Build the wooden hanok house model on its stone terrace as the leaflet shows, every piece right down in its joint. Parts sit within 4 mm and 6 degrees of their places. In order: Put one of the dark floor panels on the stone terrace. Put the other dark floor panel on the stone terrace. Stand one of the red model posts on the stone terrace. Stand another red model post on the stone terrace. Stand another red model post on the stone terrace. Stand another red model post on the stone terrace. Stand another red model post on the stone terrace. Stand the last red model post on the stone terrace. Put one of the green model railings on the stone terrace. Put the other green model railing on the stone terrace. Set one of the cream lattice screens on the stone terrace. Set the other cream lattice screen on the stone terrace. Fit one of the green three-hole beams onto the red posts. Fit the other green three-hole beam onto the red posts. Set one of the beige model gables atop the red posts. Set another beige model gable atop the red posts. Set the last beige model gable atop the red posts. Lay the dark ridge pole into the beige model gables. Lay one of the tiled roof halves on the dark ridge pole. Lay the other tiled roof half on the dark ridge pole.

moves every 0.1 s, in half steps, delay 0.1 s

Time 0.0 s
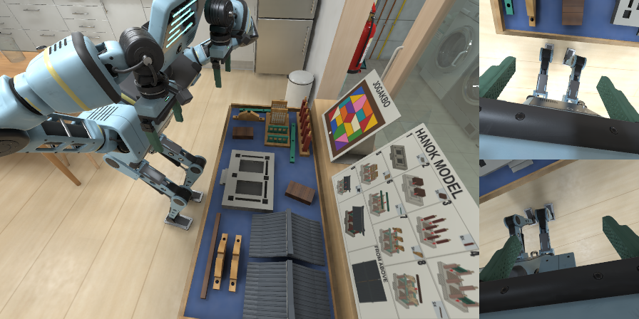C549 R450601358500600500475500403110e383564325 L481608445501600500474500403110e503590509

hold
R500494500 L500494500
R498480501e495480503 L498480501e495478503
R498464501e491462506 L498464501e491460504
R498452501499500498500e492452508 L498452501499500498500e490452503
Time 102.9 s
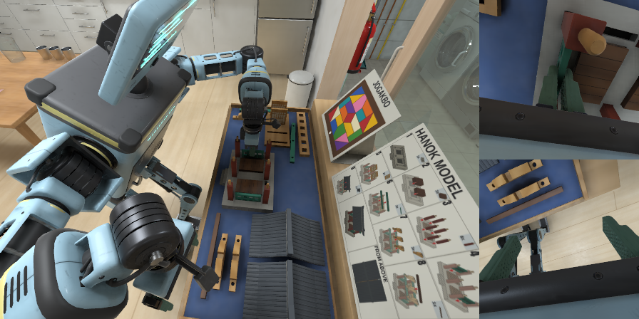C549 R467622279500600500473500404110e402592245 L509662396503600499487499401007e509605473

hold
hold
L500492500
L500476500
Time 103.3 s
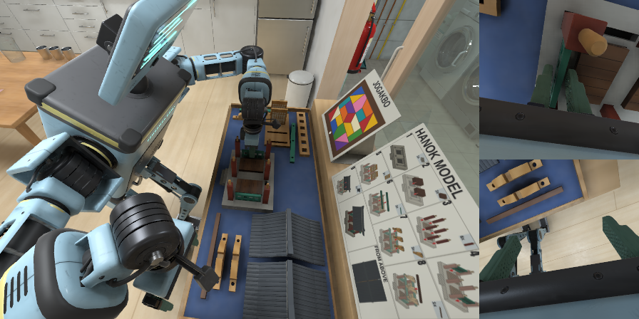C549 R467622279500600500473500404110e402592245 L509662396503600499487500401019e509606473

L503456504
L509438513
L518432529
L533446555e479470549
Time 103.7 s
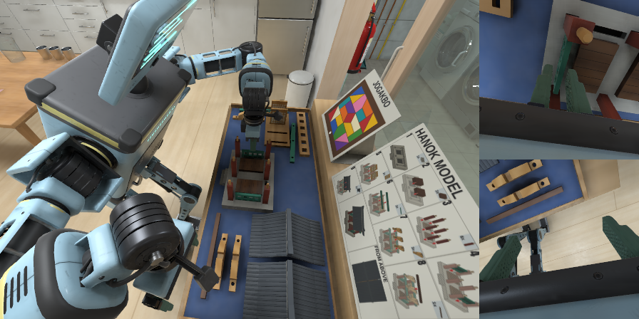C549 R467622278500600500473500404110e402592245 L511651397503600499487499401019e509602474

L545468575500500502503
L549478584
L549482584
L548480582502500500500
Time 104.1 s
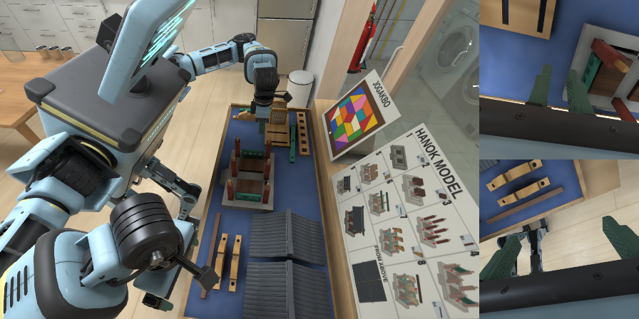C549 R467622279500600500473500404110e402591245 L520644413502600499487499401022e503598487

L549480584502500502500
L549482584
L549482584
L547482583e472494534
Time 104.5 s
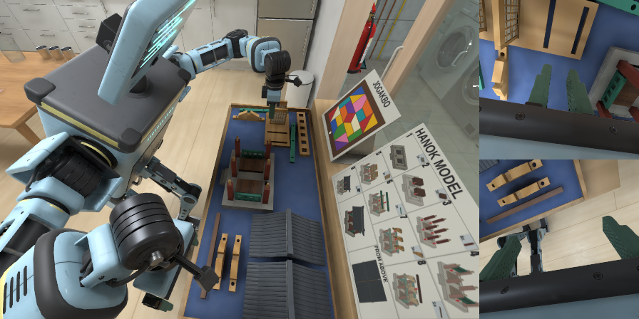C549 R467622279500600500473500404110e402591245 L530640431501600499487499401022e496599498

L546486581502498502503e477494529
L542500569e482500522
L533518555
L518526531
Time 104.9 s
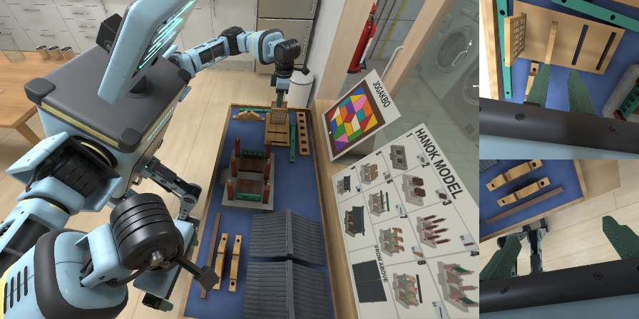C549 R467622279500600500473500404110e402592245 L540639447500600500488500401025e491599505

L507528513
L500516502
hold
hold
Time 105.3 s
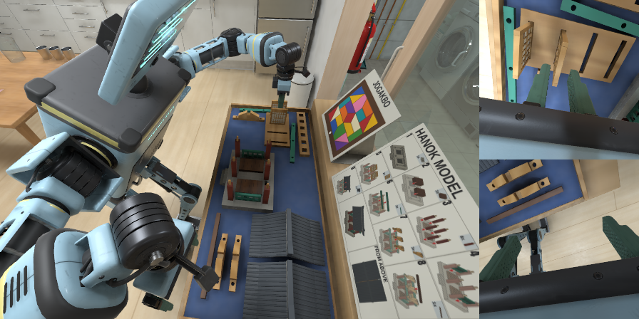C549 R467622279500600500473500404110e402591245 L541643450500600500488500401025e489600506

L500514498
L500526498498500500500
L500536500
L500540500
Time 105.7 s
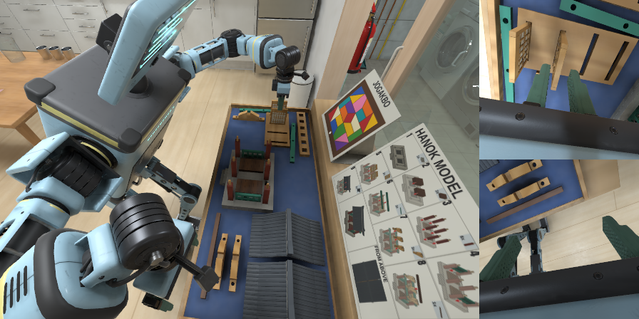C549 R467622279500600500473500404110e402592245 L541647450500600499488499401025e489601506

L500538500
L500530500
L500516500
hold
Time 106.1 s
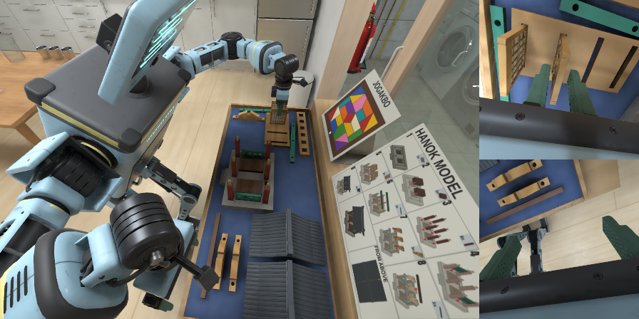C549 R467622279500600500473500404110e402592245 L541654450500600499488499401025e489604507

hold
L500500500500500500475
hold
hold
hold
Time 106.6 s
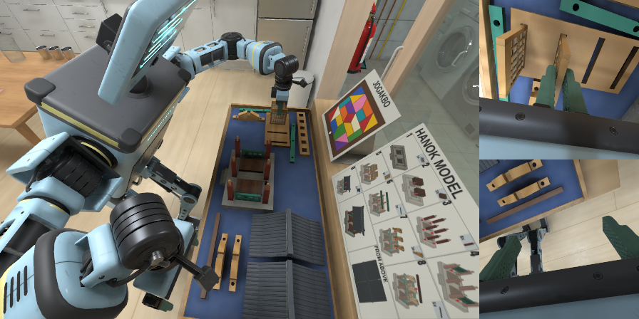C549 R467622279500600500473500404110e402591245 L541654450500600499488499401008e489604507

L500496500
L500486500
L500474500
L500464500
